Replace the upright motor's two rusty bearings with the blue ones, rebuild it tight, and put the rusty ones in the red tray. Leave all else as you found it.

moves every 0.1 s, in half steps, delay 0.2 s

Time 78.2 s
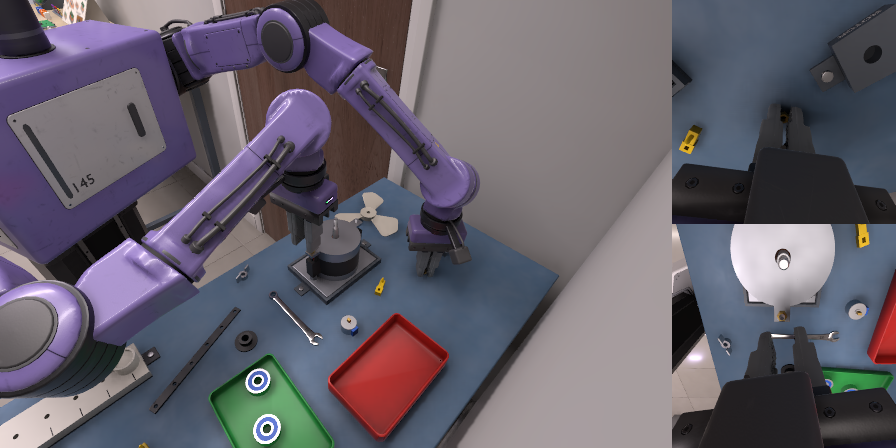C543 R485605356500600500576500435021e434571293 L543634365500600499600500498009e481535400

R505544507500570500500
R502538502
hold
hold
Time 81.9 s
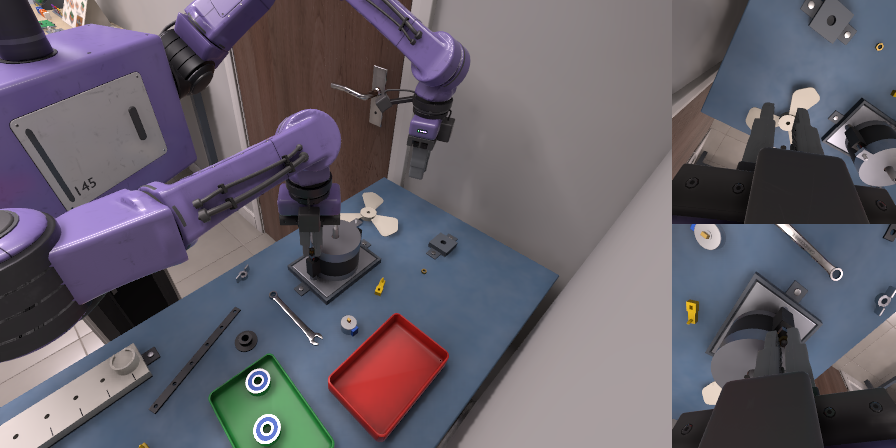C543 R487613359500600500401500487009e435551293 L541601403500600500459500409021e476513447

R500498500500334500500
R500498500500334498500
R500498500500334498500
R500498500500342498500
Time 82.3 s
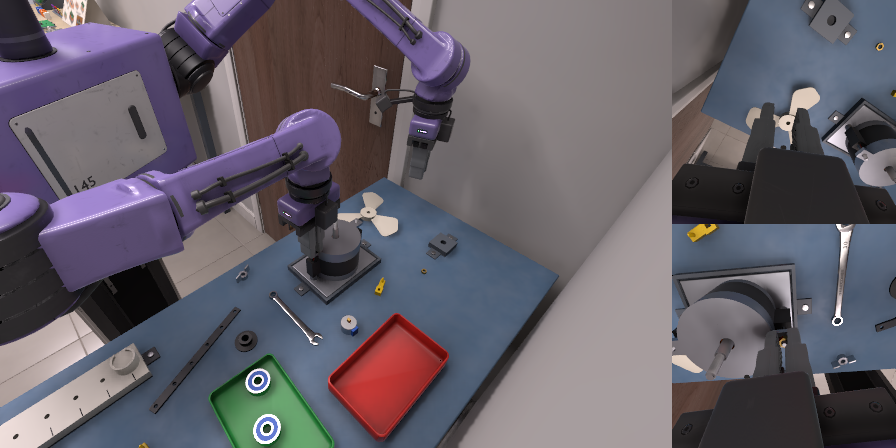C543 R487613359500600500444500417009e435547294 L541601403500600500459500409021e477513447

R500498500500382500500
R500498500500426500500
hold
hold
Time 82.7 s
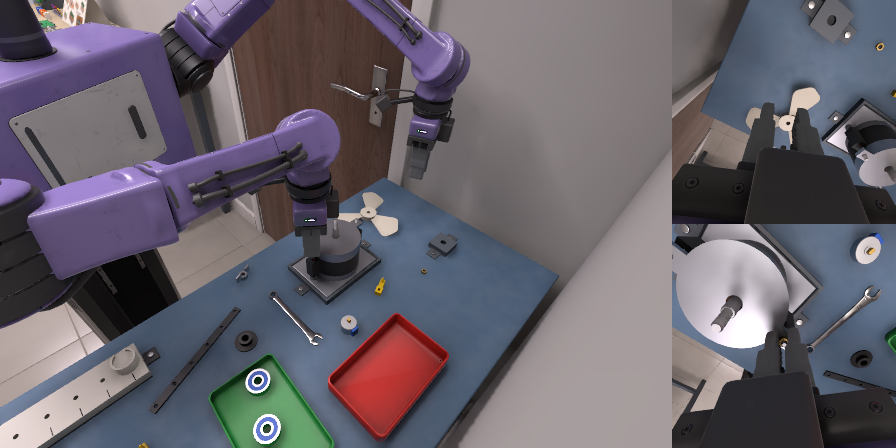C543 R487613358500600500515500401009e435544294 L541601403500600500459500409021e477513447

hold
hold
hold
R500498500500500500511
hold
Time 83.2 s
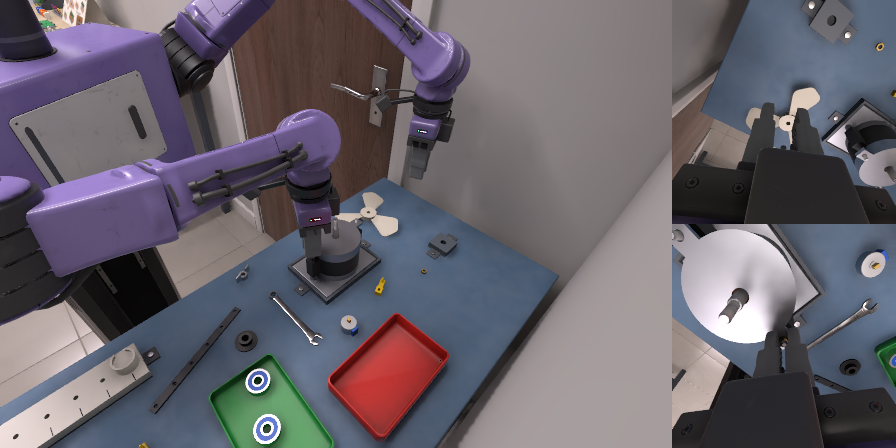C543 R487613358500600500524500403009e435543294 L541601403500600500459500409021e477513447

R500498500
hold
R500498500500510500500
R500494500500550500500
R500490502500598500500e501512496
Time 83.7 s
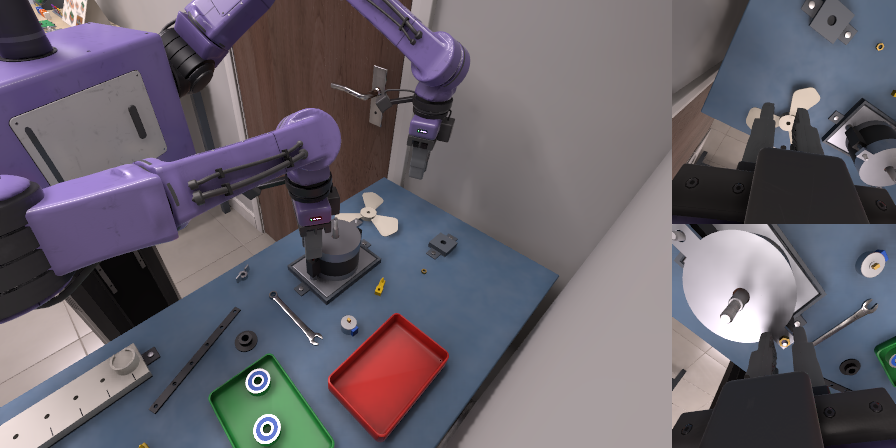C543 R487612359500600500524500403020e435543294 L541601403500600500459500409021e477513447

R500490502500640500500e501518494
R500492502500662500500e503520496
R500496500500670500500e503522496
R500498500500674500500
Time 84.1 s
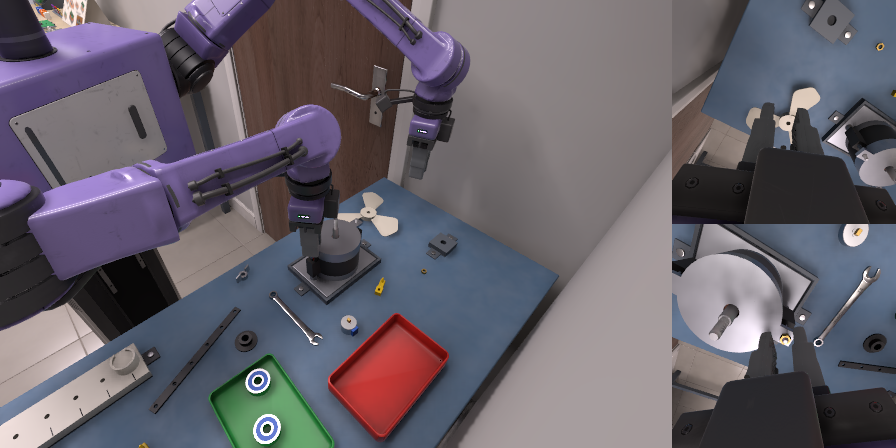C543 R487611359500600500479500402020e435544294 L541601403500600500459500409021e477513447

R500500500500674500500
R500500500500676500500
R500500500500676500500
R500500498500676500500e501534494
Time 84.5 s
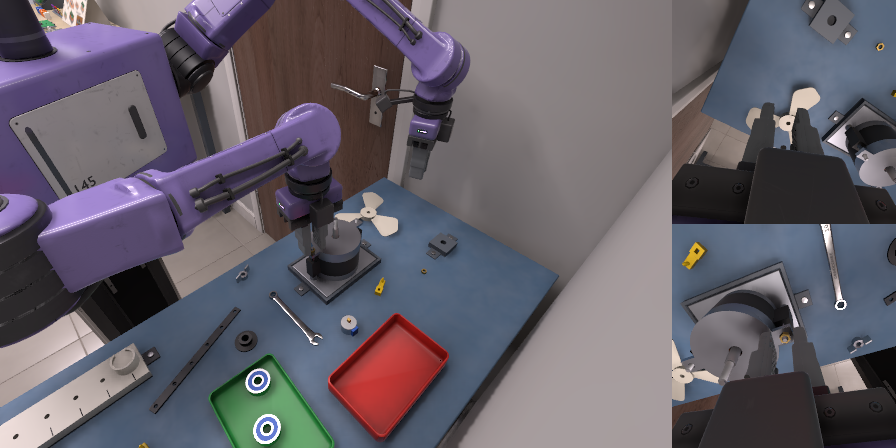C543 R487611359500600500412500453020e435547293 L541601403500600500459500409021e477513447

R500500498500676500500
R500500498500676500500
R500500498500676500500
R500500500500676500500
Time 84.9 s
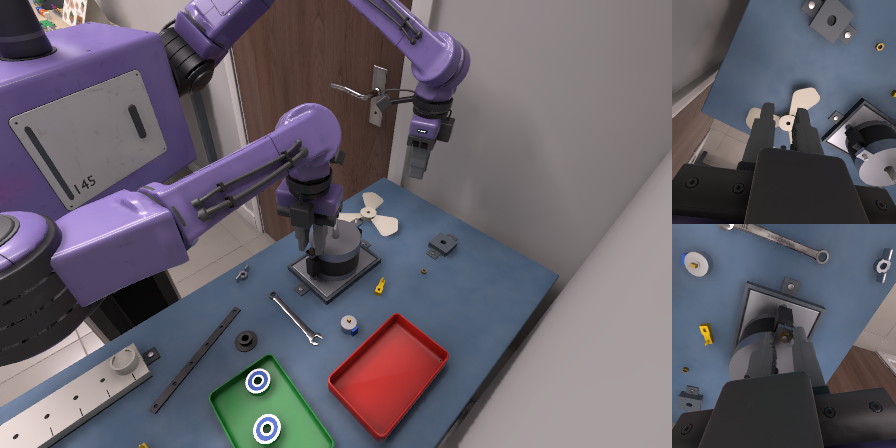C543 R487611359500600500408500539020e435551293 L541601403500600500459500409021e477513447

R500500500500676500500
R500500500500676500500
R500500500500676500500
R500500498500674500500e499546504
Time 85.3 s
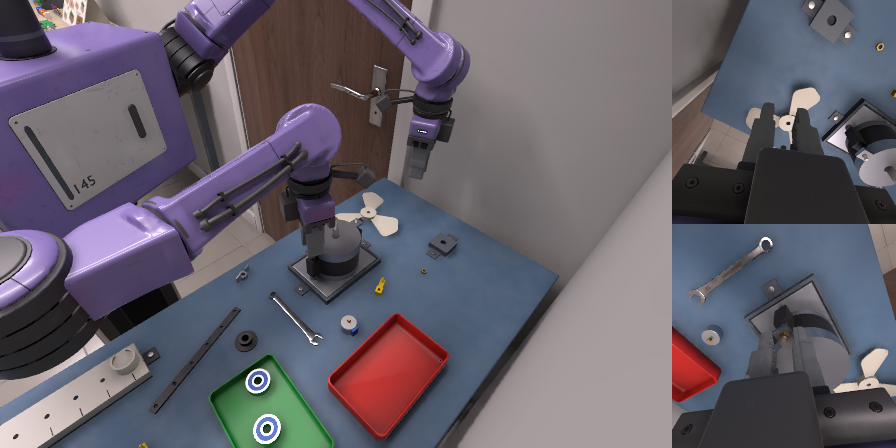C543 R487611359500600500473500596020e435556292 L541601403500600500459500409021e477513447

R500500500500674500500
R498502500500674500500
R498502500500676500500
R498502500500676500500
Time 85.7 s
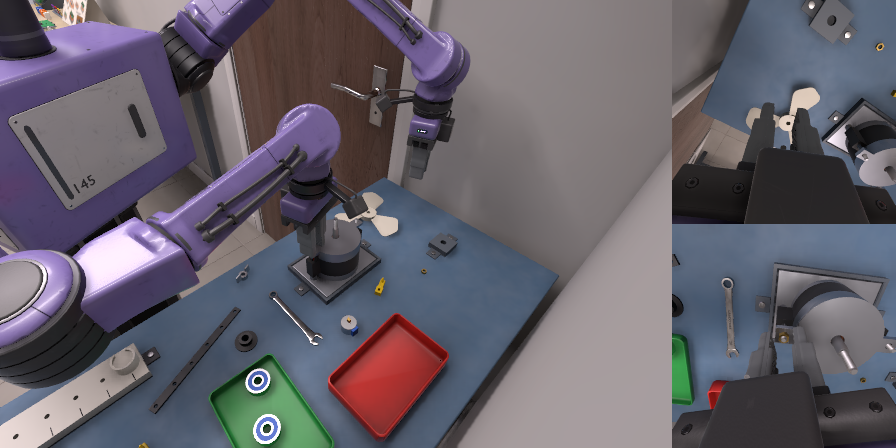C543 R487611359500600500557500582020e435562293 L541601403500600500459500409021e477513447

R500500500500676502500
R500500500500676502500
R500500500500676502500
R500500500500676500500
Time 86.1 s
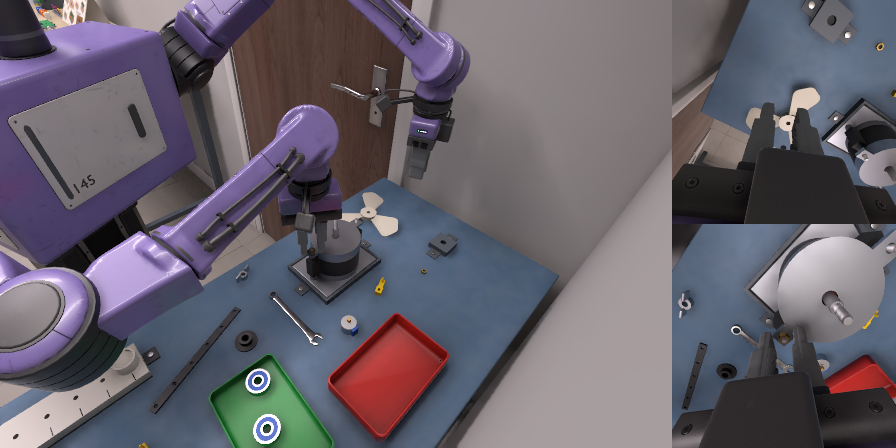C543 R487611359500600500600500507020e435569294 L541601403500600500459500409021e477512447

R500500500500674500500
R498500500500668500500
R498506500500634500500
R498510500500592500500
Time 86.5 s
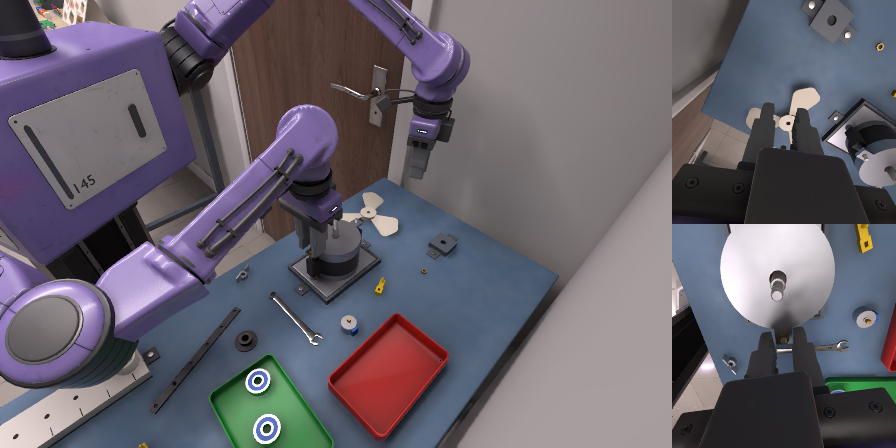C543 R487611359500600500569500427020e434575296 L541601403500600500459500409021e477512447

R500510500500550500500
hold
hold
hold
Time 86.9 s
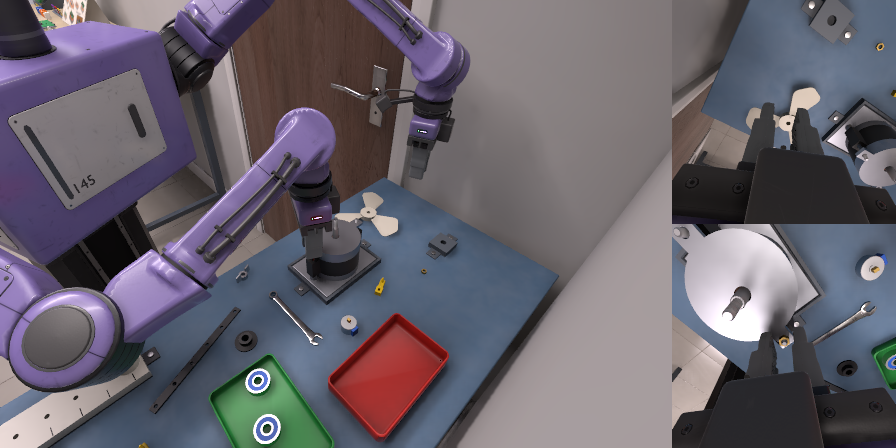C543 R487612359501600500526500403020e433580298 L541601403500600500459500409021e477512447

hold
hold
R500500500500500500480
hold
hold
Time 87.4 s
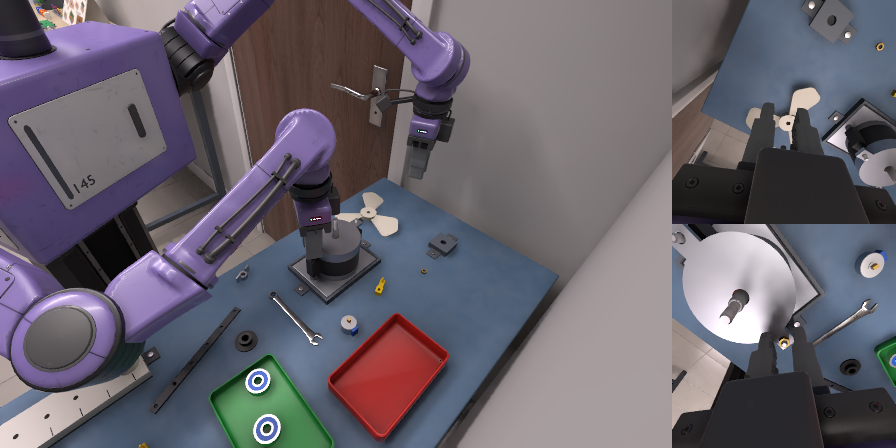C543 R487612359501600500524500403020e433580298 L541601403500600500459500409021e477512447

hold
R500500500500474500500
R500500500500430500500
R500500500500386500500
R500500500500356500500
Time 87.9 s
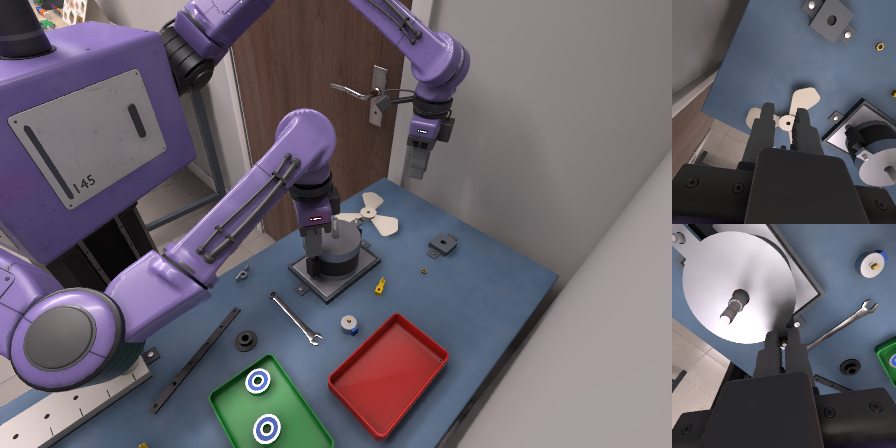C543 R487612359500600500525500403008e433580298 L541601403500600500459500409021e477512447

R500500500500342500500
R500500500500338500500
R500500500498336500500
R500500500498336500500
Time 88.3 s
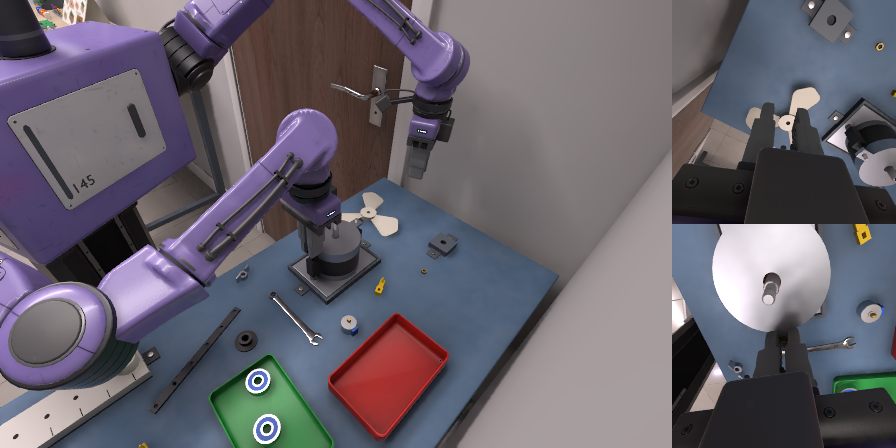C543 R487612359500600500577500436008e434576296 L540601403500600500459500409021e477512447

R500500500500336500500
R500500500500334500500e503460490
R500500500500334500500
R500500500500334500500
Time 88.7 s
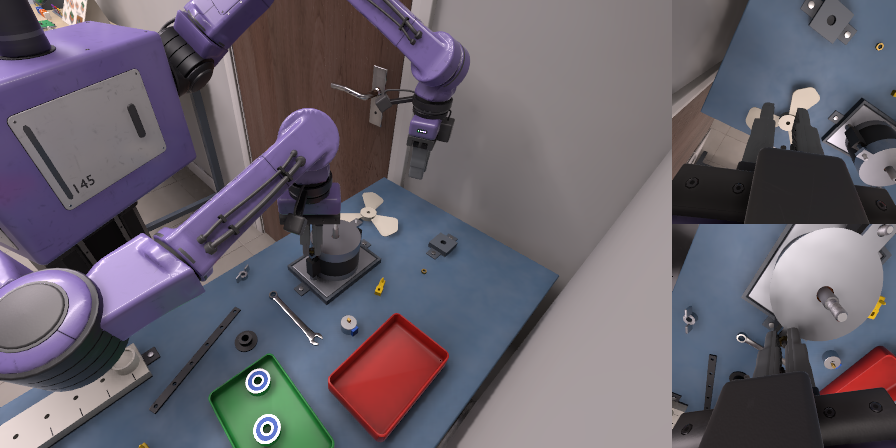C543 R487612359500600500599500513008e435569294 L540601403500600500459500409021e477512447

R500498500500334500500 L500500500
R500498500500336500500
R500498500500336500500
R500498500500336500500
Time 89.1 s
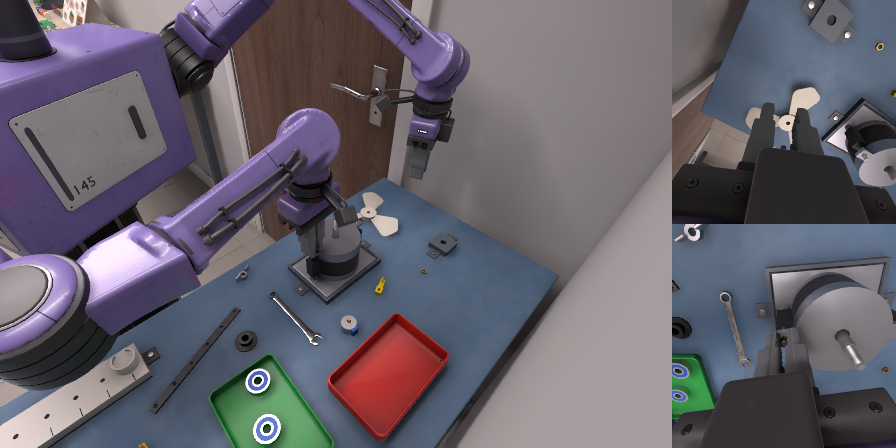C543 R487612359500600500556500583008e435563293 L540601403500600500459500409021e477513447

R500498500500334498500e500470498
R500498500500334498500
R500498500500334498500
R500498500500334500500
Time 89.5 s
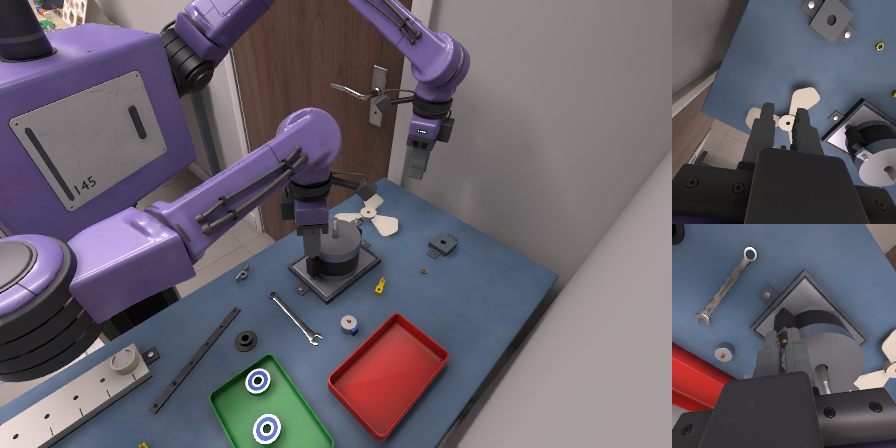C543 R487612359500600500477500597008e435557293 L540601403500600500459500409021e477513447

R500498500500334500500
R500498500500334500500
R500498500500334500500
R500498502500334500500
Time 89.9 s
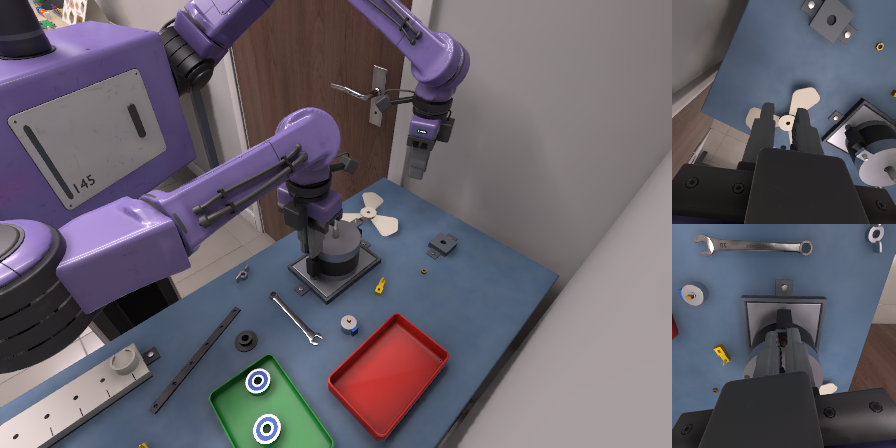C543 R487612358500600500412500547008e435553292 L540601403500600500459500409021e477512447

R500498502500334500500e499476506
R500498502500336500500
R500498502500336500500
R500498502500334500500
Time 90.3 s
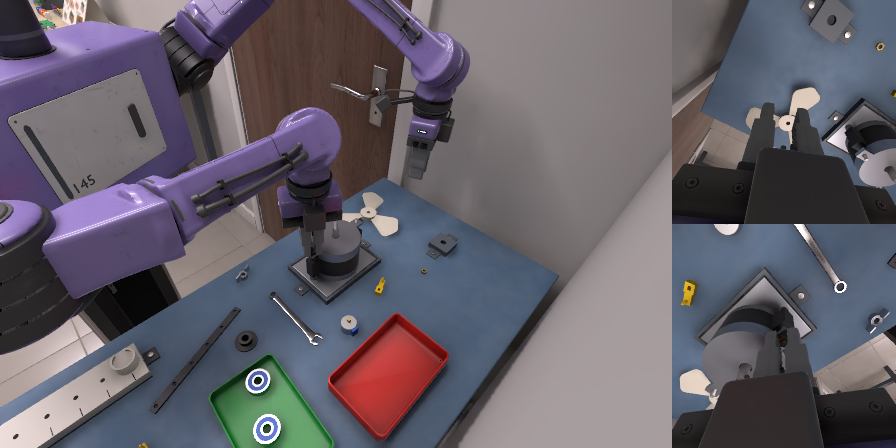C543 R487612358500600500406500466008e435548293 L540601403500600500459500409021e477512447

R500498502500334500500
R500498502500334500500
R500498502500360500500
R500498502500404500500
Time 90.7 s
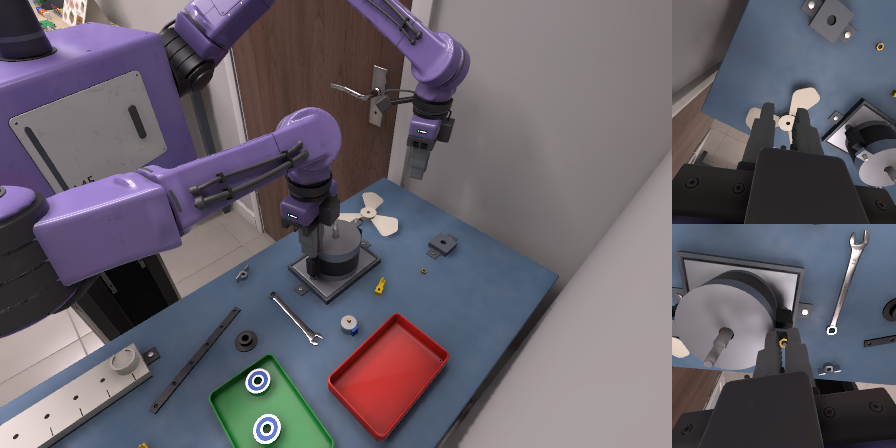C543 R487612358500600500462500408008e435545294 L541601403500600500459500409021e477513447

hold
hold
hold
hold
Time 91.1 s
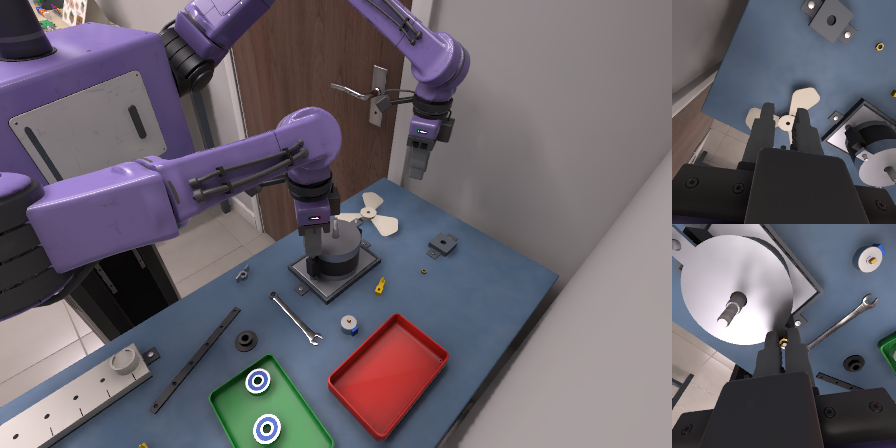C543 R487612359500600500521500402008e435543295 L541601403500600500459500409021e477513447

hold
hold
R500498500500500500511
hold
hold
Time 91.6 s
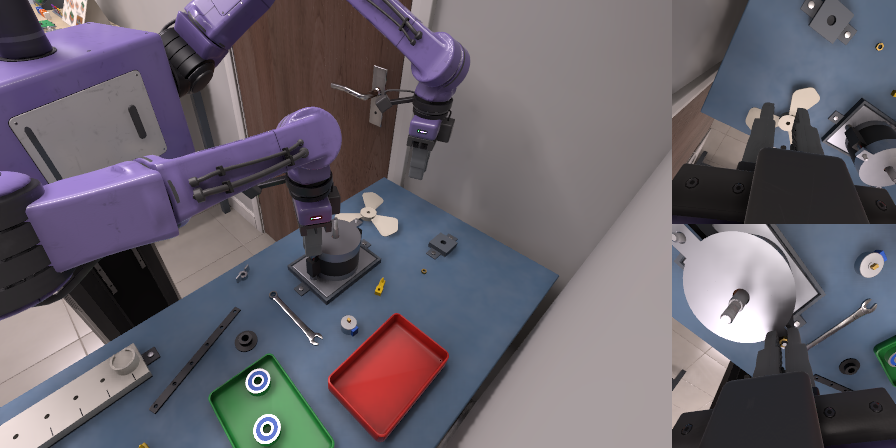C543 R487612359500600500524500403008e435542295 L541601403500600500459500409021e477513447

hold
R500498498500528500500
R500494500500574500500e499510494
R500492500500622500500
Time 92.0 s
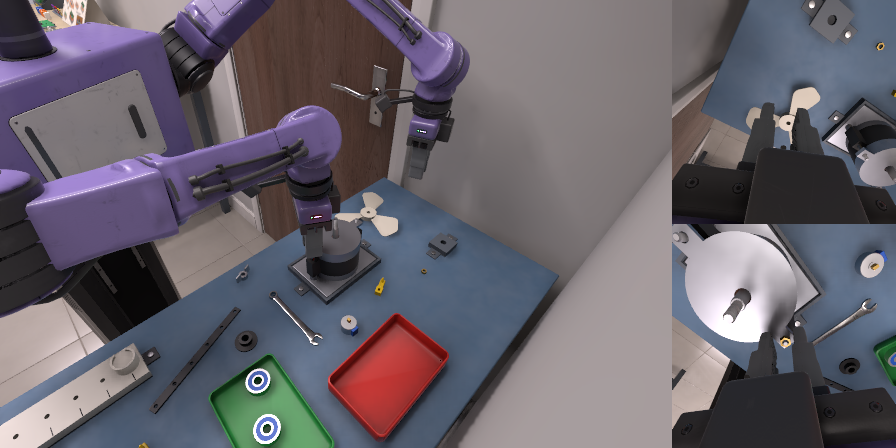C543 R487612359500600500524500403019e435542295 L540601403500600500459500409021e477513447

R500492500500652500500
R500496500500668500500
R498498498500672500500
R498500500500674500500e501530492
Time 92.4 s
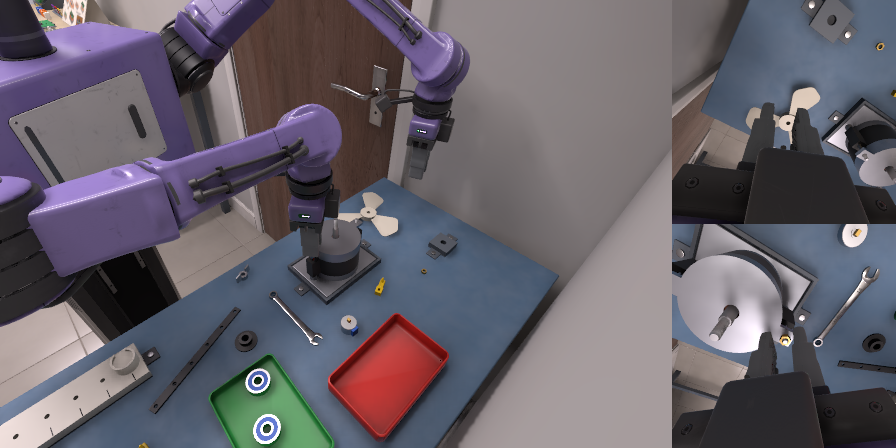C543 R487611359500600500479500402019e435544294 L540601403500600500459500409021e477513447

R498500500500676500500
R500500500500676500500
R500500500500676500500
R500500500500676500500
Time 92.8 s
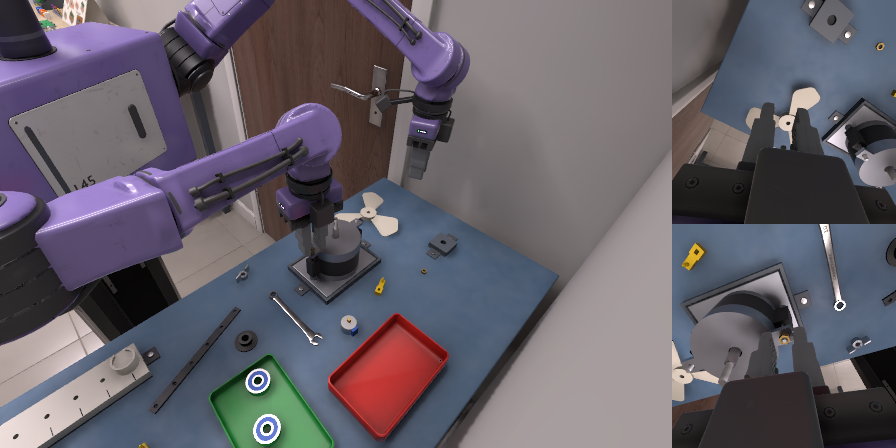C543 R487611359500600500412500453019e435547293 L540601403500600500459500409021e477513447

R500500500500676500500
R500500500500676500500
R500500500498676500500
R498500500498676500500e502536498
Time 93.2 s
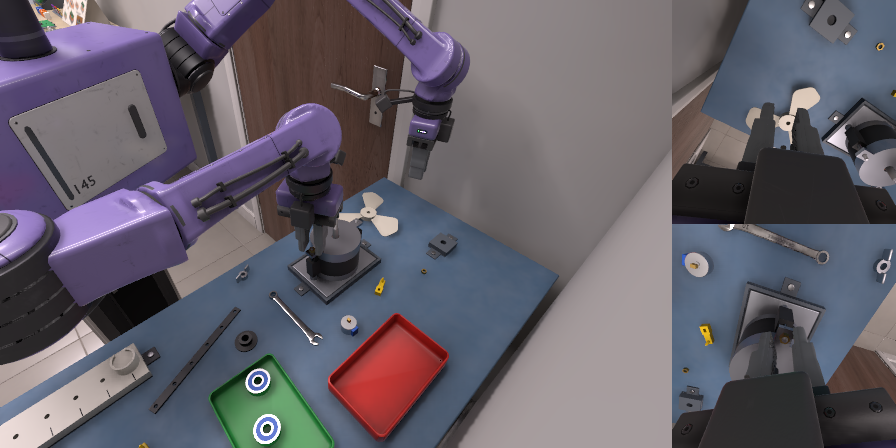C543 R487611359500600500408500539019e435551293 L540601403500600500459500409021e477513447

R500500500498676500500
R498500500500676500500
R500500498500676500500
R500500498500674500500
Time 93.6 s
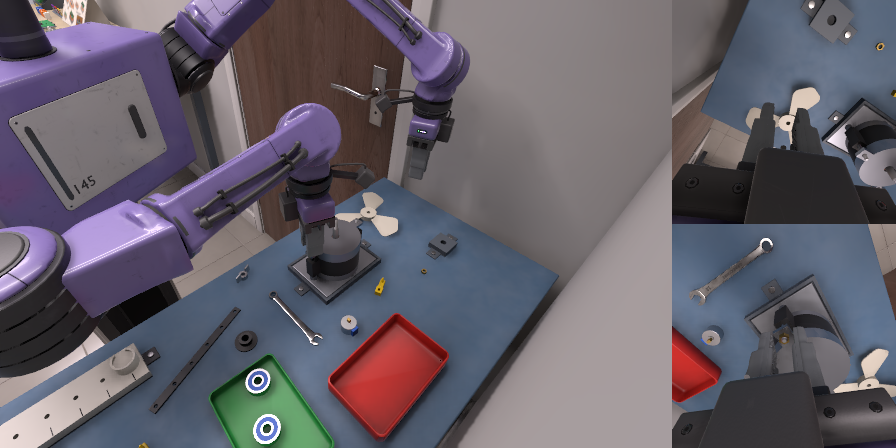C543 R487611359500600500473500596019e435556292 L540601403500600500459500409021e477513447

R500500500500674500500
R500500500500674500500
R500500500500676500500
R498500500500676500500e499546510
